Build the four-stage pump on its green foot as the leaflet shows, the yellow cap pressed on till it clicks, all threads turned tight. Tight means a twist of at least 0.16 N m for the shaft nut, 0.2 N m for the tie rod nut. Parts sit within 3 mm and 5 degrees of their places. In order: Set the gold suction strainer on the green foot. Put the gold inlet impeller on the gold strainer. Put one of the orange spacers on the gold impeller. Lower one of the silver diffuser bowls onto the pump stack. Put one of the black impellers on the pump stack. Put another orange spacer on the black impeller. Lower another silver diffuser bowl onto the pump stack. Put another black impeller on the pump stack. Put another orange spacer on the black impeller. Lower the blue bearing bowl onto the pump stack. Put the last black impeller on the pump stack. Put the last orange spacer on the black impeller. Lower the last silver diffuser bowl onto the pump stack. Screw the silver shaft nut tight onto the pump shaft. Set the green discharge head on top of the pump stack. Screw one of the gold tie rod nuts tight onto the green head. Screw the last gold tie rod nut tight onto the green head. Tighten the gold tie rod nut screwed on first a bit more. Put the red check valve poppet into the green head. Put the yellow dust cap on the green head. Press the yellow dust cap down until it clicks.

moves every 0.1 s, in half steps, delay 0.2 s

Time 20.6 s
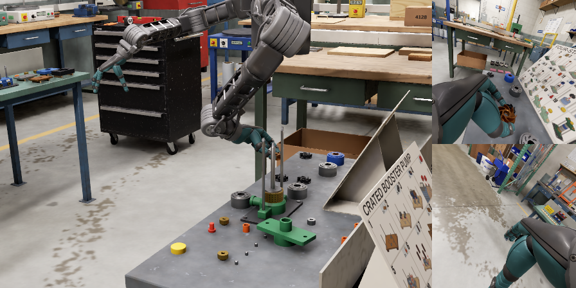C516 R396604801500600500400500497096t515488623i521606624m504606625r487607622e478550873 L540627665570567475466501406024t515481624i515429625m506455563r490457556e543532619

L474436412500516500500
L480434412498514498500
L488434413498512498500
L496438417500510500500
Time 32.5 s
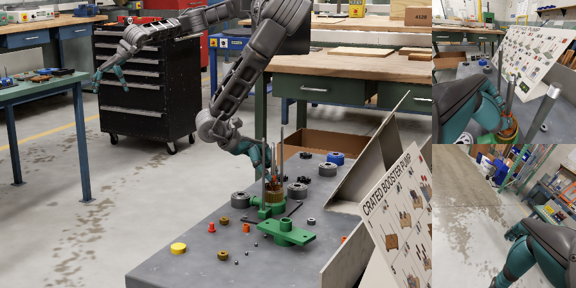C516 R396604801500600500400500497096t515488623i521606624m504606625r487607622e478550873 L536630624549580465442500418006t515471624i516444625m507455563r490458556e543520619

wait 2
L500500500t500494498i501505498
Lt499500500i500501500
L500498500t500502500i500498500
L498496500t500504500i499496500
L490482506t500510500i499486500m500500502r500501502
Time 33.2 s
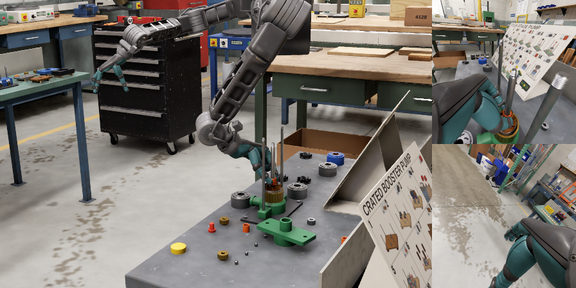C516 R396605801500600500400500497096t515488623i521606624m504606625r487607622e478550873 L536632624549580465442500418007t516471624i516443626m507455563r490458556e543522619

L483468513t500521500i499475500m500503504r500501505
L479468522t500522500i500473500m500501507r500501505
L483478533t500513500m500500506r500501506
L494500554m500500506r500501505
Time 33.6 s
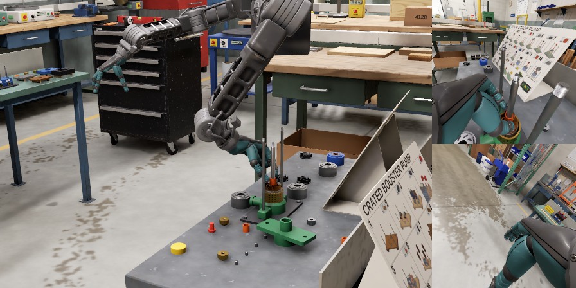C516 R396605801500600500400500497096t515488623i521606624m504606625r487607622e478550873 L534628625549580465442500419025t515482625i515429626m507456565r490459558e543520619

L505518573m500500505
L519534584500504498500r500500502
L533538583500506500500
L552538571502508500500
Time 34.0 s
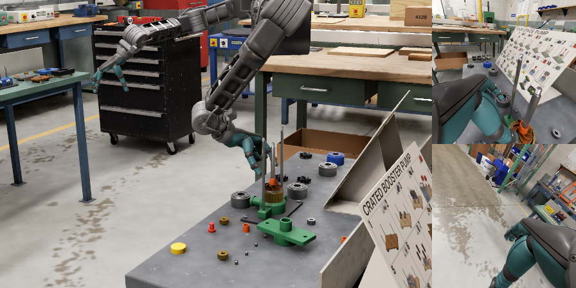C516 R396604801500600500400500497096t515488623i521606624m504606625r487607622e478550873 L532628635549580465442500419047t515496625i515411626m507457573r490460565e543521619

L566534555502508500500
L576532537500508500500
L579532521500506500500
L564532508
